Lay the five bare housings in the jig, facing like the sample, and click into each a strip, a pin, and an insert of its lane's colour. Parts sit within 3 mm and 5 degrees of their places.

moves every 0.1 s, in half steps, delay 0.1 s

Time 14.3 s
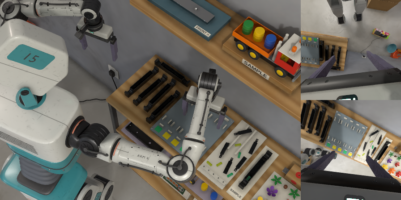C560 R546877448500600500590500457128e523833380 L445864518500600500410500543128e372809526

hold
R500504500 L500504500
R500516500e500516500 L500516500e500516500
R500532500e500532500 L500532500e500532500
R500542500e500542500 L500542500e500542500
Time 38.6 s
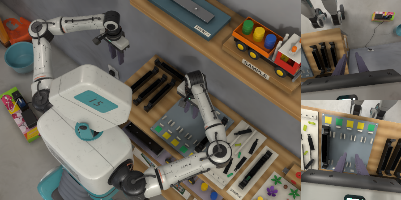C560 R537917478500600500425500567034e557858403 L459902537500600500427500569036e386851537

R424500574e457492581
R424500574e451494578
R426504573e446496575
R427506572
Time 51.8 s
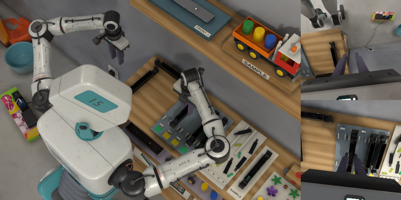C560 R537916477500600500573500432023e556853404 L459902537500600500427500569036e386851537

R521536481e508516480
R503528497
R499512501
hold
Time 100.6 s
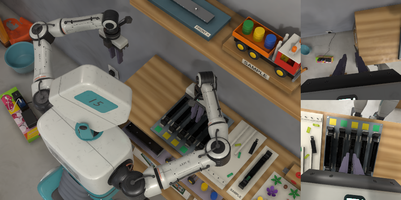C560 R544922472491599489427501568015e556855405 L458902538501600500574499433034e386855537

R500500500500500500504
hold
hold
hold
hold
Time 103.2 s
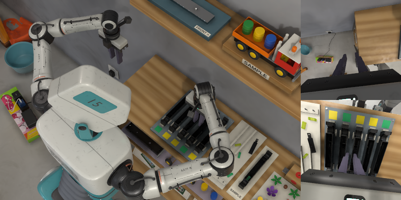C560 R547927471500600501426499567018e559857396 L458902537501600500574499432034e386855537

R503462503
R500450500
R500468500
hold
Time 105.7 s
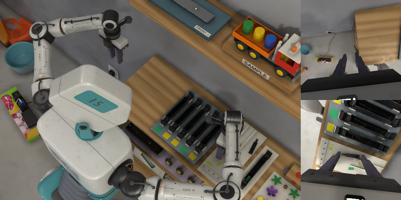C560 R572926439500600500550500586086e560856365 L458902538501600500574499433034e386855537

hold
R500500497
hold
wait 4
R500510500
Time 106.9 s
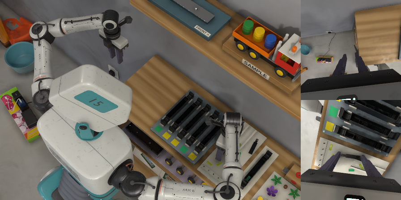C560 R572930439500600500550500586086e560858365 L458902538501600500574499433034e386855537

R500502500
hold
hold
R500500500500500500496
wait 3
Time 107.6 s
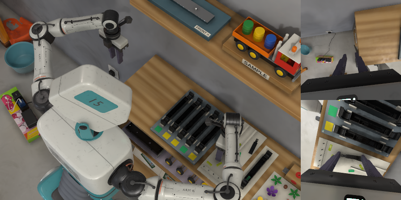C560 R572930439500600500550500586085e560858365 L458902538501600500574499433034e386855537

R500500500500500500496
hold
R500500500500500500496
hold
R500492500500500500496
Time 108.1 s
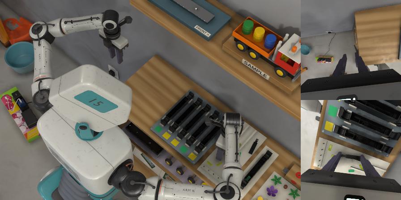C560 R572930439500600500550500586078e560858365 L458902538501600500574499433034e386855537

R500476500
R499468504503500506500
R496474507510500518500
R496488507515500522500
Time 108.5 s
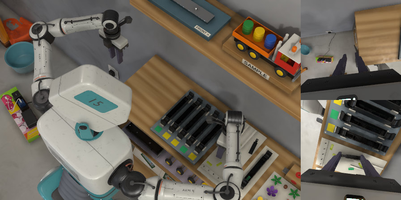C560 R572925439496600502550500586077e560857365 L458902538501600500574499433034e386855537

R496504504512502517500
R496514504506500508500
R497518503502500504500
R500518500
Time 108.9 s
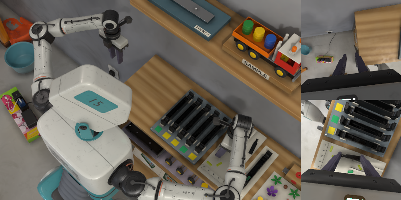C560 R571926440485598509550500586077e560859362 L458902538501600500574499433034e386855537

R501518499
R500514500
hold
R500502500
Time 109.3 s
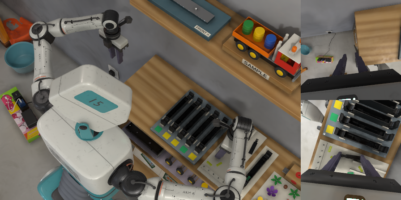C560 R571930440485598509551500586077e560860362 L458902538501600500574499433034e386855537

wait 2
R500500500500500500510
R500498500500500500508
Re500490503
hold
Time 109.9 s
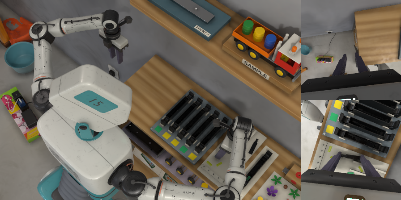C560 R571930440485598509551500586078e560860362 L458902538501600500574499433034e386855537

hold
hold
R500490500
R500472500
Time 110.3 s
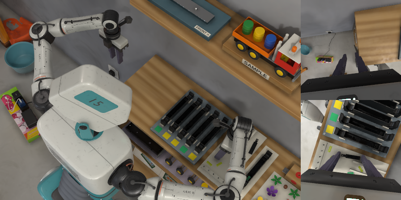C560 R571930440485598509551500586085e560859362 L458902538501600500574499433034e386855537

R500470500
R500484500
hold
hold
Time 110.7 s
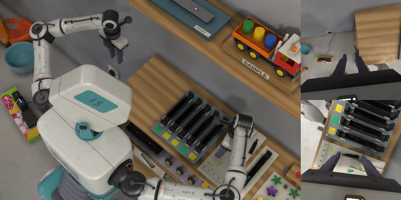C560 R571925440485598509551500586085e560858362 L458902538501600500574499433034e386855537

R499502499497528497496
R497502494496558496500
R497500492496568496500
R496500493497568497500
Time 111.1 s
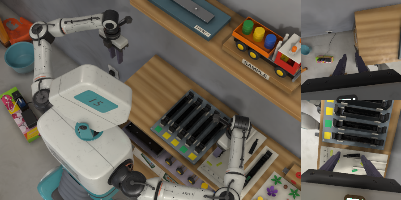C560 R571925439490599510573500568081e559858360 L458902538501600500574499433034e386855537

R497500494499566499496e495494485
R497500494499566499500
R496500493501568499496
R496502493501568499500
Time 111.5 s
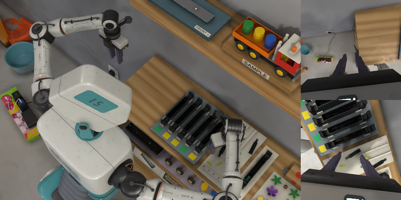C560 R570925438498599513597499523073e558857356 L458902538501600500574499433034e386855537

R496502493504568498496
R497502494506568500500
R496504493507568501496e494498483
R497506494507562501500e494494483
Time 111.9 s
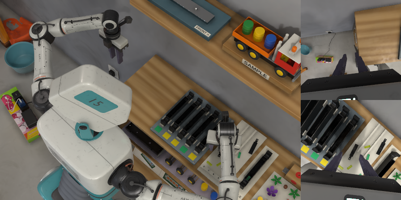C560 R569925437506599515596499471065e557858352 L458902538501600500574499433034e386855537

R498504496506538500496
hold
R500500500500502500496
hold
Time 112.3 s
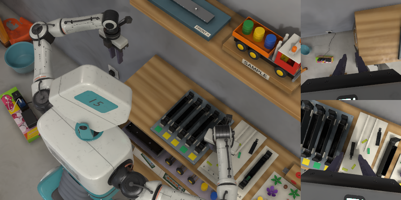C560 R569926436510598517586500449057e556858350 L458902538501600500574499433034e386855537

R500500500499500501496
hold
R500500500500498500496
hold
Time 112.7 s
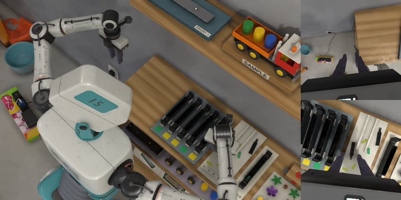C560 R569926436509598516586500449049e556857350 L458902538501600500574499433034e386855537

R500500500500500500496
hold
R500500500500500500496
hold
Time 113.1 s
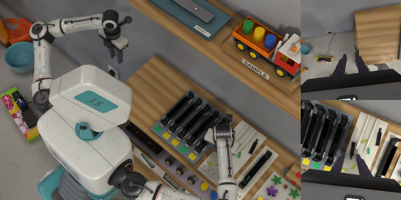C560 R569926436509598516586500450041e556857350 L458902538501600500574499433034e386855537

R500500500500500500496
hold
R500500500500500500496
hold
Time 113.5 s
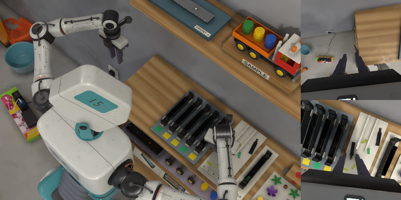C560 R569926436509598516586500450033e556857350 L458902538501600500574499433034e386855537

R500500500500500500496
hold
R500500500500500500496
hold
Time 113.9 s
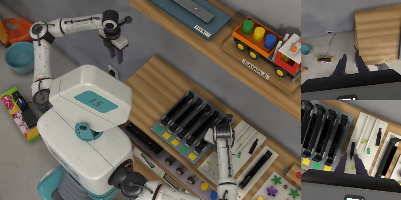C560 R569926436509598516586500450025e556857350 L458902538501600500574499433034e386855537

R500502500500502500497
R503508500500504500500
R506516500500506500500
R504518501
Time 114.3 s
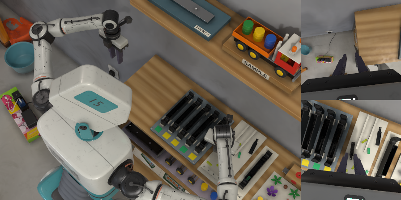C560 R569927436510598516585500448022e556858350 L458902538501600500574499433034e386855537

R501514501
hold
R500502500
hold
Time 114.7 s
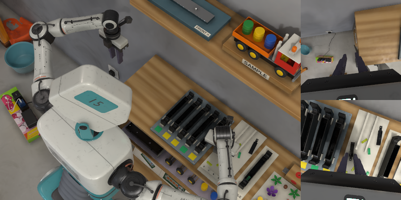C560 R569930436510598516585500447022e557858351 L458902538501600500574499433034e386855537

hold
hold
R500500500500500500488
hold
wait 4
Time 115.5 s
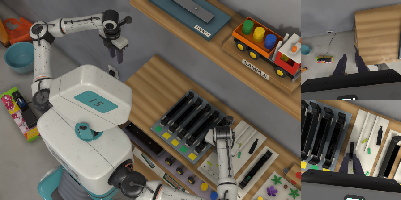C560 R569930436510598516585500447015e557858351 L458902538501600500574499433034e386855537

R500496500500500500495
R500480500500500500504
R500462500
R500442500
R496434507497500500500
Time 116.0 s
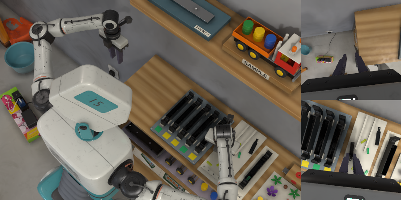C560 R569925436510598516585500447015e557857350 L458902538501600500574499433034e386855537

R474448533490502505500
R454468558483506506500
R445484570478506506500e518464618
R441496571478506506500e508470623
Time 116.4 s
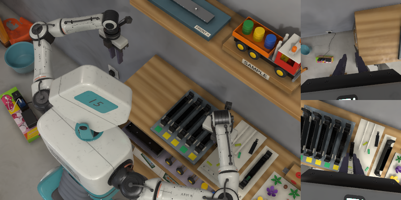C560 R564914443508599509584498445015e559852362 L458902538500600500574500433034e386855537

R441502571480508506500e497476623
R443502572480508506500e485482624
R443500572479506508500
R443500572480506506500
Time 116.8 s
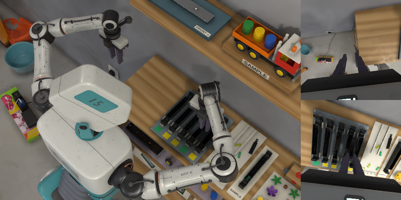C560 R551914459503600491580493441015e558846390 L458902538500600500574500433034e386855537

R444500571482506505500
R447502565482504505500
R458502554485504505500
R469502539490504502500
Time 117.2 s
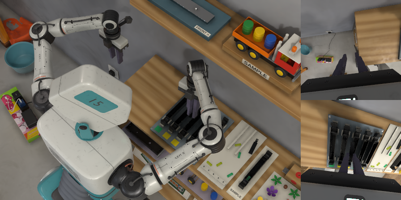C560 R538914474498597475578487439015e549847416 L458902538500600500574500433034e386855537

R485500519
R496500504500500500500
hold
hold
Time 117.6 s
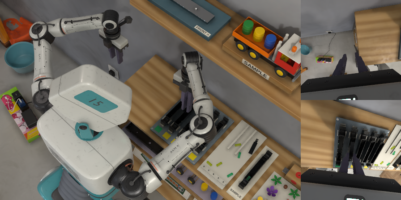C560 R534914479496596471577484439015e543848424 L458902538501600500574500433034e386855537

hold
R501512501496502502500
R503524500493502504500e491512519
R503528500496502504500
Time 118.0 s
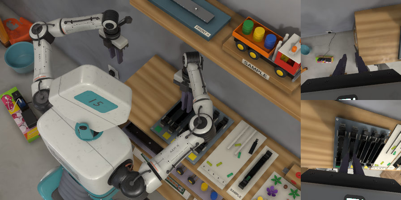C560 R534916479495595469577484438015e543849425 L458902538501600500574499433034e386855537

R503522497
R501516499500500500500
R500510500
R497506503
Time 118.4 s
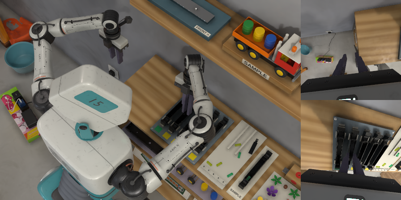C560 R535920479493594468577484438015e543852426 L458902538501600500574499433034e386855537

R497504503
R497502503504502504500
R499502501509506508500
R500500500509508511500
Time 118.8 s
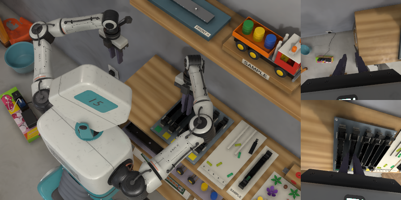C560 R534921480491595470577487437015e543852426 L458902538501600500574499433034e386855537

R501502499509508511500
R500502497509506508500
R500502497509506508500
hold
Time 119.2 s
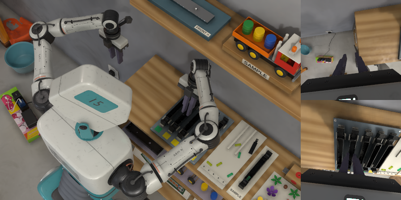C560 R534921479483596477574497432015e547854420 L458902538501600500574499433034e386855537

hold
R499500501500500500500
hold
R500500500500500500510
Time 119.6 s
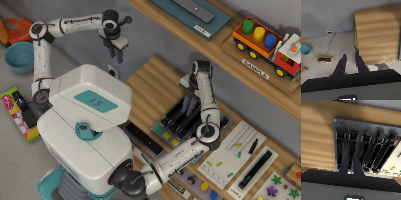C560 R534921479481596479573499431015e549854419 L458902538501600500574499433034e386855537

R500500500500500500504
hold
hold
R503498500501500499500
R506498497508500491500
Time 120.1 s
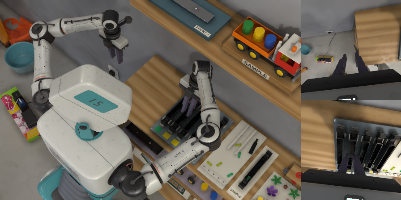C560 R534921479481596479573499431019e549854419 L458902538501600500574499433034e386855537

R508498494518498484500
R512500490528498477500e528474438
R512504490530498474500e525472436
R508510494519500482500e514490461
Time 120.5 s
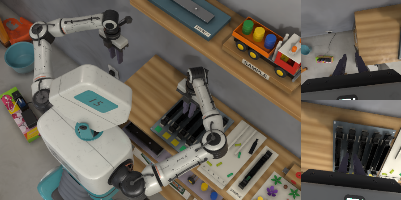C560 R536921478495600494573500432019e553851410 L458902538501600500574499433034e386855537

R503516500
R501520501
R501518501
R503514503
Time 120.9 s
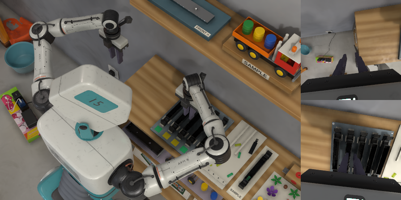C560 R537925478500600500573500432019e555850405 L458902538501600500574499433034e386855537

R504510507
R504508507
R504508504
R504510504
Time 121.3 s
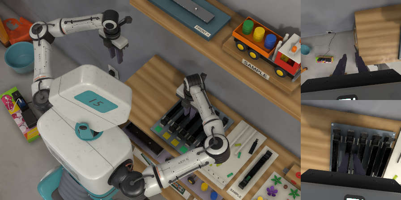C560 R538927479500600500573500432019e555852406 L458902538501600500574499433034e386855537

R503512503
R503516503
R503522503
R504526504
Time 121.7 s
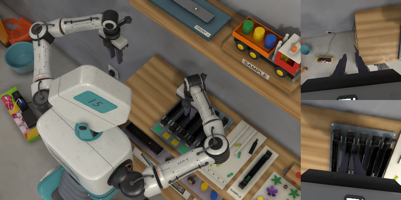C560 R538927479500600500574500432019e555852406 L458902538501600500574499432034e386855537

R506530503
hold
R506530503
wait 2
R506514503499500499505
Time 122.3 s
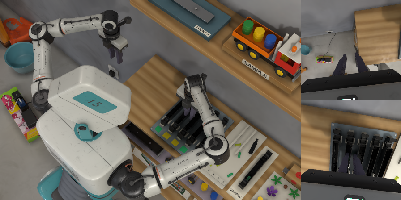C560 R538927479499600501574501432018e555853406 L458902537501600500574499433034e386855537

R506498503
R506470503
R508444500500500497500e496468496
R533446482500496497500e504470476
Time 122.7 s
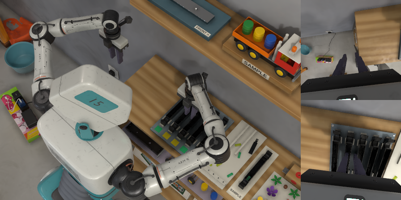C560 R539925479499600500574501432023e555852406 L458902538500600500574499433034e386855537

R567466461500494500500e514486453
R583484452500494500500
R585496451500492500500
R583500452500492500500
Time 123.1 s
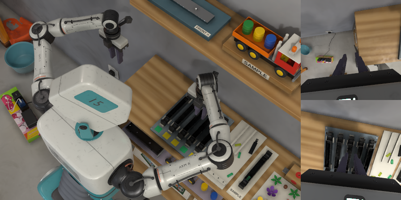C560 R551917472500600500576500435023e557848397 L458902538501600500574499433034e386855537

R586500452499492499500
R586500452499492499500e506504462
R585500451500492500500e505500463
R585500451500492500500
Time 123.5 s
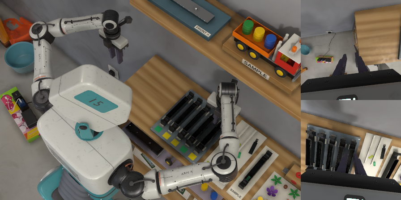C560 R571917462500600500580500440023e560850388 L458902538501600500574499433034e386855537

R585502451499492499500
R586502452499492499500
R586502452500494497500
R582512454501494499500
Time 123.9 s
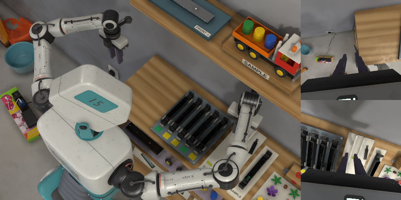C560 R590916451499600500584501445023e560852382 L458902538501600500574499433034e386855537

R571526460500492500500
R543542477e500512503
R514550494
R500532500
